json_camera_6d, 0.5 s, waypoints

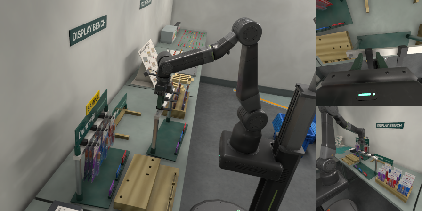R 11 -8 1338, -9 88 47, 27 -43 86, 40. Base. Camera 880, 10 -88 -47
{"arm": {"position": [0.011, -0.008, 1.338], "rotation": [-0.959, -0.206, 0.194, 0.266, -0.431, 0.862], "gripper": 0.040}, "base": [0.000, 0.000, 0.000]}

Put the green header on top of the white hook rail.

{"arm": {"position": [-0.016, -0.058, 1.344], "rotation": [-0.995, -0.093, -0.026, 0.021, -0.466, 0.885], "gripper": 0.030}, "base": [0.000, 0.000, 0.000]}
